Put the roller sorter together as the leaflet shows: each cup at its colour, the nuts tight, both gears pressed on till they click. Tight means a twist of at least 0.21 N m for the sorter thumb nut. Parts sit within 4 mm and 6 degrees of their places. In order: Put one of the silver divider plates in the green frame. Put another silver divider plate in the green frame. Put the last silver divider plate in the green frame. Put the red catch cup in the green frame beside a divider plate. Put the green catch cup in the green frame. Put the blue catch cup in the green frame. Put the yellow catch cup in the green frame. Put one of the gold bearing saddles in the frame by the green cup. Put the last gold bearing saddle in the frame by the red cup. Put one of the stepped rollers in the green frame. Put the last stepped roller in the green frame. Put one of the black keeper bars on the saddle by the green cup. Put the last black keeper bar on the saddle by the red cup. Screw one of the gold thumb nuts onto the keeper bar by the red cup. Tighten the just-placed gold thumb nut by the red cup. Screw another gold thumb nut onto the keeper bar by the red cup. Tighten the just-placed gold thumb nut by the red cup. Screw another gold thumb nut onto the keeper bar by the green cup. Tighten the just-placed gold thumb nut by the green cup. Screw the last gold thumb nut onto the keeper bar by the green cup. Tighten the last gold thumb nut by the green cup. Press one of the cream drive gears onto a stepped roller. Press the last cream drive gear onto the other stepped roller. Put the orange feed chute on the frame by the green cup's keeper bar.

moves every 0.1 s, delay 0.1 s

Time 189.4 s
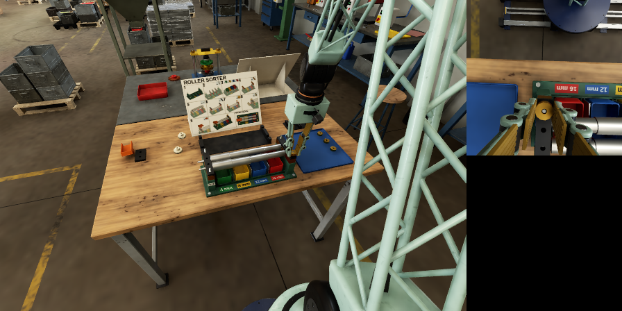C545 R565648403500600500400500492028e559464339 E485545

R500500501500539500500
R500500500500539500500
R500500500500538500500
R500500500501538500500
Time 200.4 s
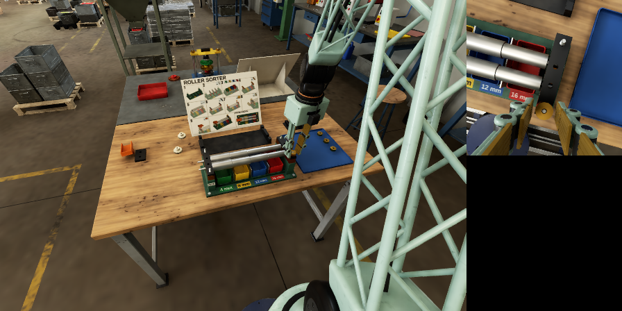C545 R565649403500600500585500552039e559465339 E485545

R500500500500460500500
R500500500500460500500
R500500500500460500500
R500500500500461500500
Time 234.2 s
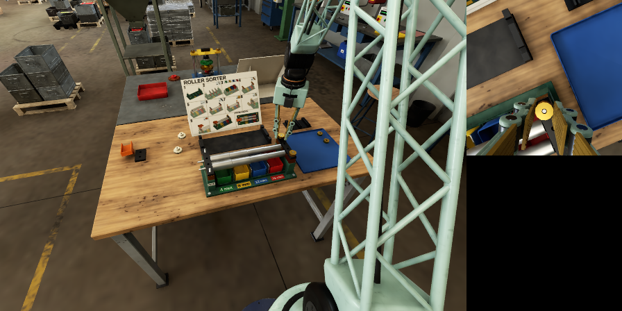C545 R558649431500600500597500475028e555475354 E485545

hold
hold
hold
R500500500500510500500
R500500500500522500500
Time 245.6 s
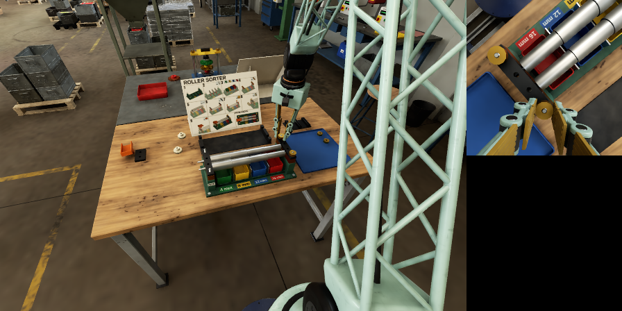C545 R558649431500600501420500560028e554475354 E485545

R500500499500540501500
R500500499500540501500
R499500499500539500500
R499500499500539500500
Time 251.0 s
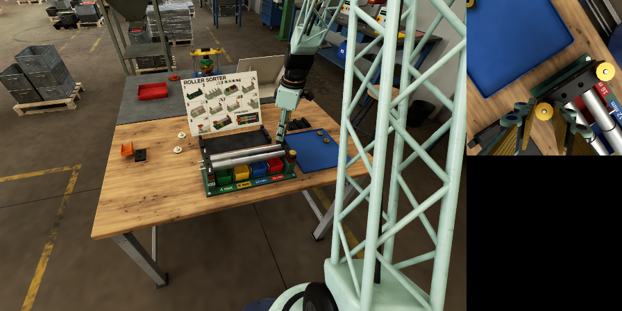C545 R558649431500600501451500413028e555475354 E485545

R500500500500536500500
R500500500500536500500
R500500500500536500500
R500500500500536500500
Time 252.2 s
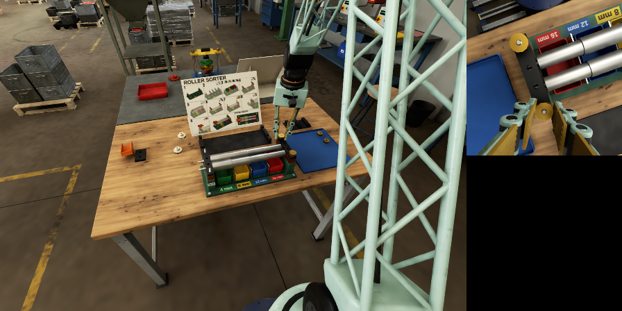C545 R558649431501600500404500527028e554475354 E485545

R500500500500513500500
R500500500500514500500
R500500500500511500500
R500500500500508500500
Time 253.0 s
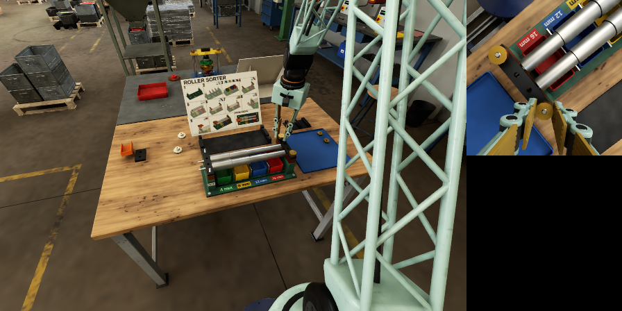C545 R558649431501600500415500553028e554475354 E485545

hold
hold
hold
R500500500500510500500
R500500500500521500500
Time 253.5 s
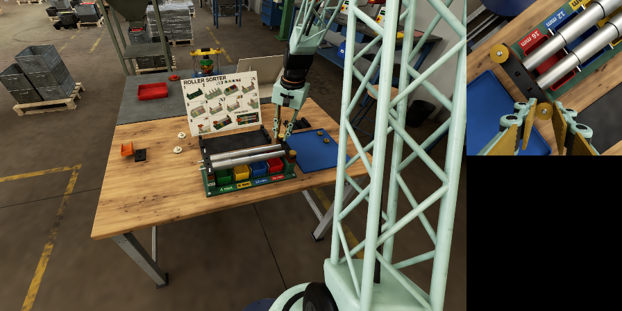C545 R558649431501600500413500550028e554475354 E485545

R500500500500527500500
R500500500500530500500
R500500500500531500500
R500500500500532500500
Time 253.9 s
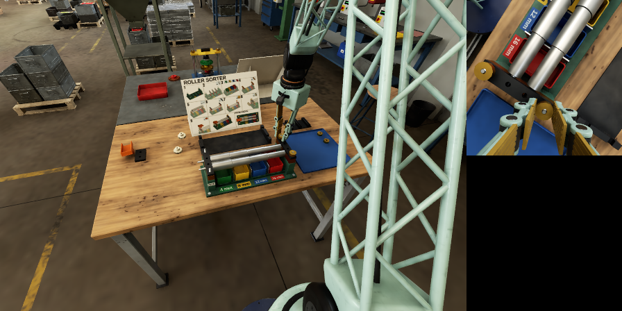C545 R558649431501600500444500583028e554475354 E485545

R500500500500532500500
R500499500500532500500
R500499500500532500500
R500499500500532500500
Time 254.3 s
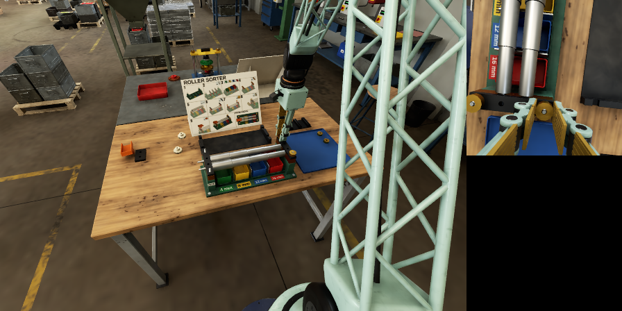C545 R558650431501600500482500598028e554475354 E485545

R500499500500526500500
R500499500500519500500
R500499500500510500500
R500499500500504500500
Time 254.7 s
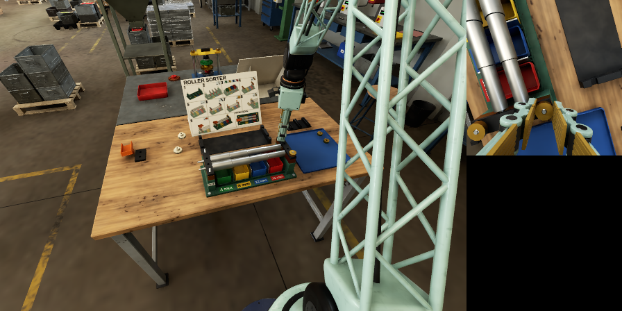C545 R558650431501600499522500598029e554475354 E485545

hold
hold
R500499500500500500511
hold
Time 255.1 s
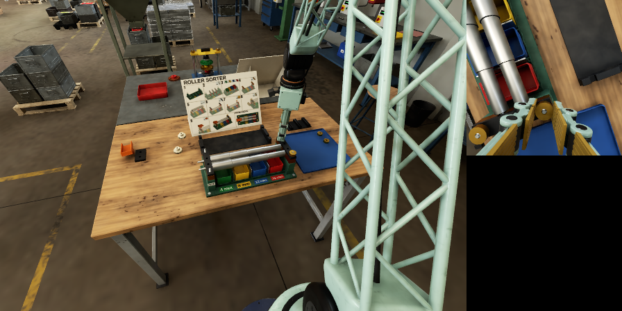C545 R558650431501600499523500597028e554475354 E485545

hold
hold
R500499500
R500490500
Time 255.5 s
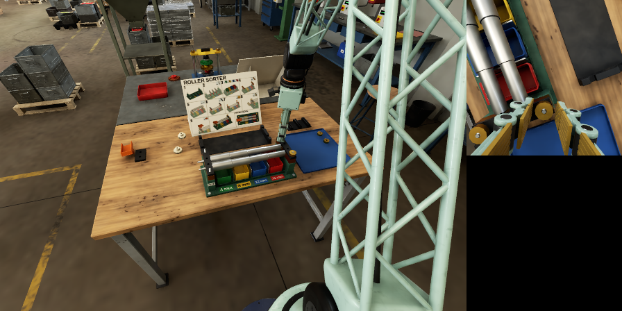C545 R558649431501600500523500597040e554475354 E485545

R502480500500499500506
R515476505500493500500
R529480511500487500500
R541494516499481501500
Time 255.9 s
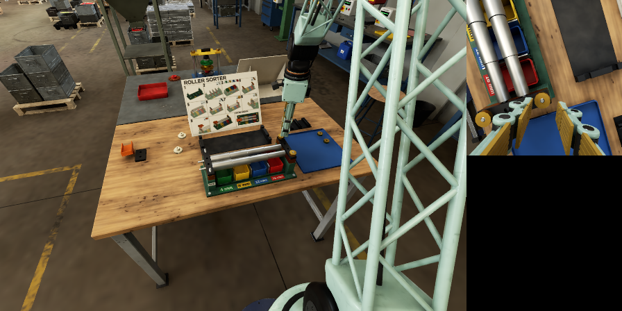C545 R562641432501600500516500599046e556472350 E485545

R547507517499478500500
R550518519500477500500
R548520518500477499500
R548521517501478499500
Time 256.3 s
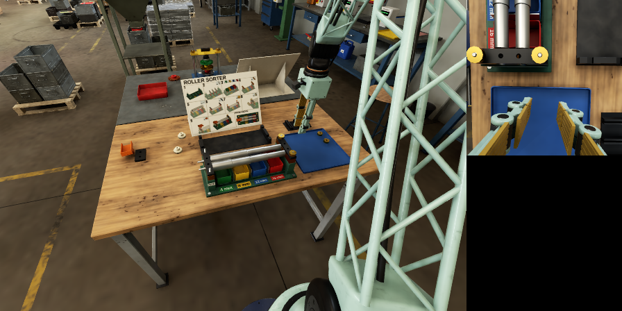C545 R585645441499600498478501598046e570479358 E485545

R548522518501478499500
R549521517502478498500
R548521518502478498500
R547521517502478498500
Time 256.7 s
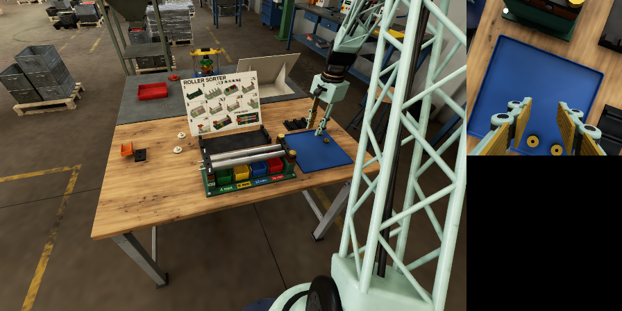C545 R606654449499600499447501585046e583490366 E485545

R548522518501477499500
R545523516501478499500
R539524515502481498500
R524522509502488498500
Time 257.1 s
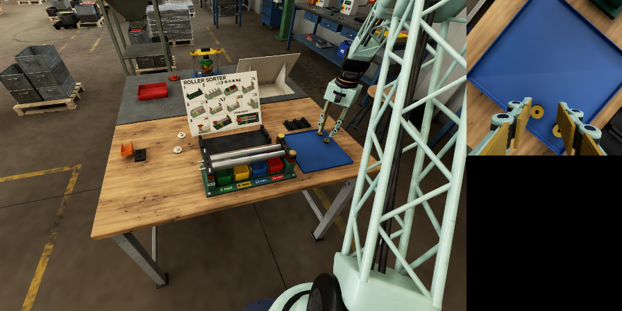C545 R625664455499600498422500563046e595502373 E485545

R511519504
R503511501
hold
hold
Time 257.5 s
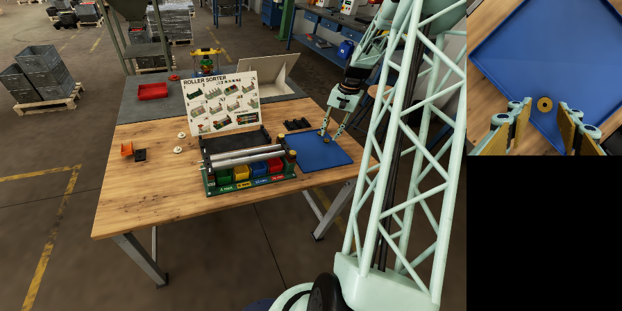C545 R628669456500600499420500560046e597505375 E485545

R500501500
hold
hold
R499506500
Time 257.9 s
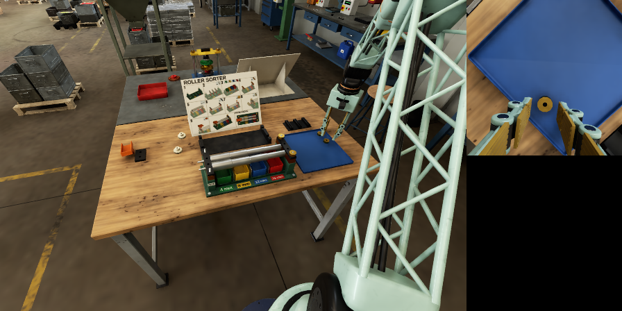C545 R628669456500600500420500560046e596505375 E485545

R499512501
R500517501
R500517500
R500514500
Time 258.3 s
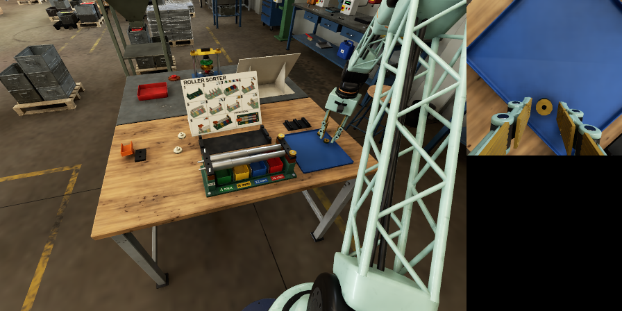C545 R628675457500600499420501560046e597509378 E485545

R500511500
R500506500
hold
hold
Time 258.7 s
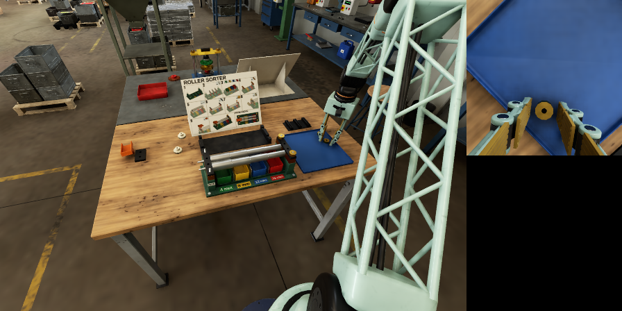C545 R628678457500600500420501560046e598511379 E485545

R500500500501500500474
hold
R500500499500500500500
hold
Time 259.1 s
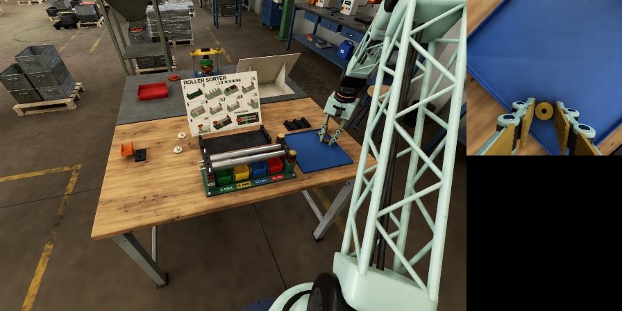C545 R628678457500600500420500560029e598510378 E485545

hold
hold
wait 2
R498490500
R495479498500498500500
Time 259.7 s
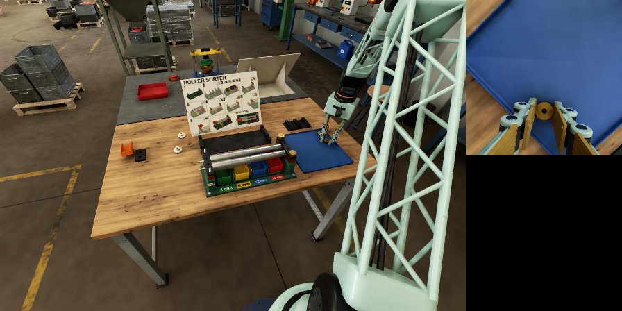C545 R627677456500600500420500560028e597509377 E485545

R484471491500488500500
R473470486500478500500
R463471481499472500500
R459473479498469500500
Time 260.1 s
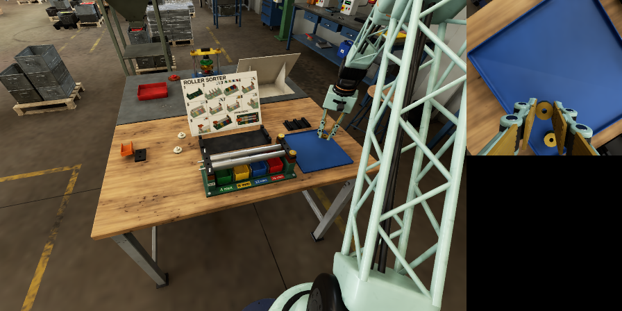C545 R619666452501600502408500540028e592500372 E485545

R458475478498468501500
R457475478497467501500
R457475478497467501500
R457475478498468501500
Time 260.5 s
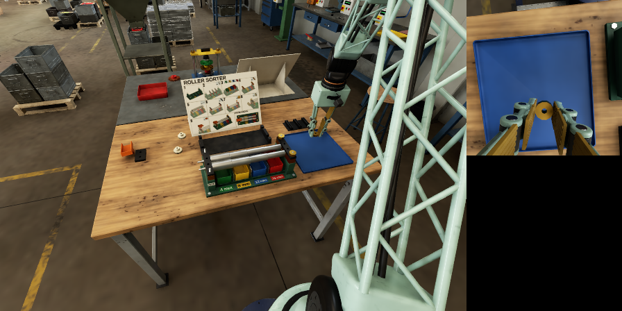C545 R598653441502600502401502485028e577483360 E485545

R457475478498468502500
R457475478498467502500
R457477478498467501500
R457479478498468501500
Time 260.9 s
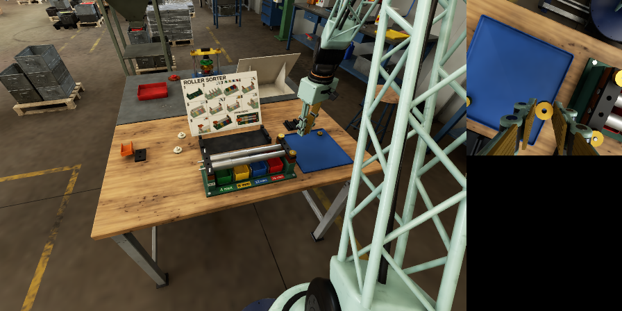C545 R581644432501600502417502444028e568475352 E485545

R457487478498467501500
R457494478498467501500
R456498478498467501500
R456498478498467502500
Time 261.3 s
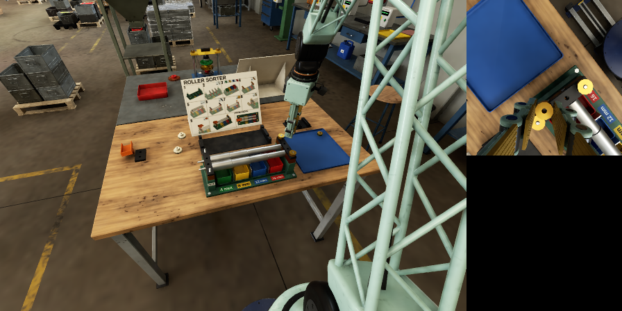C545 R560639421502600502460502408028e555466342 E485545

R456499478498467502500
R456499478498467502500
R456499478499467501500
R457499478499467501500
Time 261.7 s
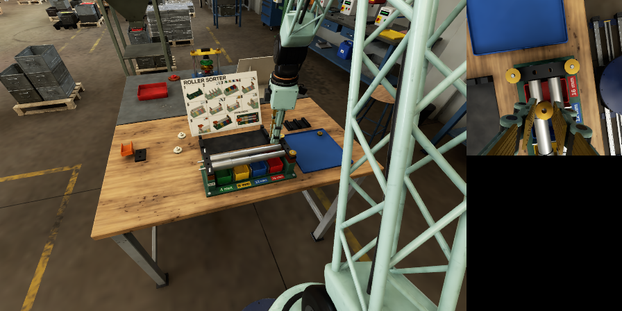C545 R543638413501600501503501400028e547463337 E485545

R456498477499467502500
R456499478498467502500
R456499478498467502500
R456498478498467502500
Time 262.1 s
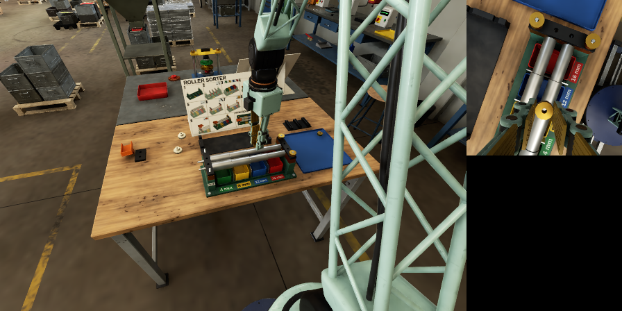C545 R522638402501600501557500418028e535460330 E485545

R456498477499467501500
R456499477499467501500
R456499478498467502500
R456499478498467502500
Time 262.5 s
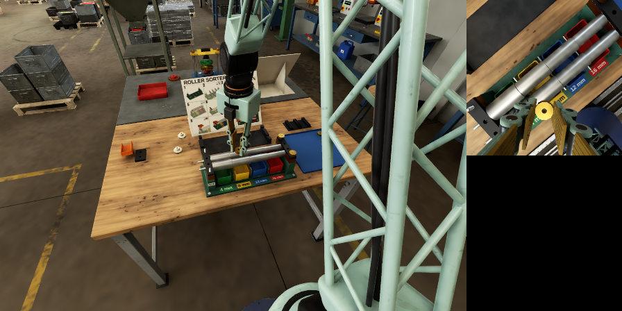C545 R505637393502600501587499451028e527458325 E485545

R456499478498467502500
R457499478499467502500
R462503481499470502500
R469508485498476502500
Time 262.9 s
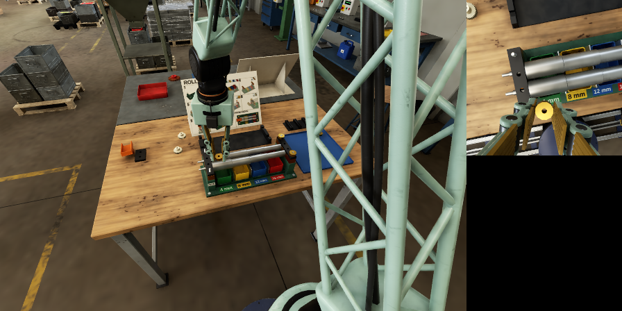C545 R486637383502600501600498499028e518457320 E485545

R481514492498486502500
R492516497
R497510499
R499504500
